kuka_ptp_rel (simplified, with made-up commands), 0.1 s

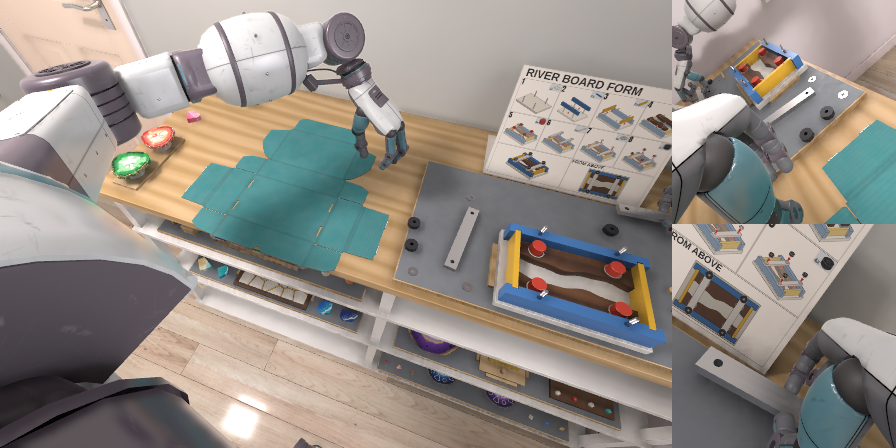R joints 68 28 -44 41 59 -50 -16, 947 -369 30, 0 -1 -100, 97 25 0, 10, tips 24 37 133, 26 79 135, 9 56 78. L joints 67 57 -62 93 105 -72 -64, 642 280 146, 0 0 -100, 0 100 0, 34, tips 21 -31 154, 30 -85 155, 5 -85 155. Torso joints 555. Base. Camera 110 40 675, 49 32 -81, 55 -84 0

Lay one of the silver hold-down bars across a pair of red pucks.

R: PTP_REL {A1 0.08, A2 0.85, A3 0.14, A4 2.01, A5 -0.12, A6 -1.27, A7 0.63}
R: GRIP(0.0)
L: PTP_REL {A1 0.02, A2 -0.07, A3 -0.02, A4 -0.09, A5 -0.02, A6 -0.03, A7 0.00}
L: GRIP(34.1)
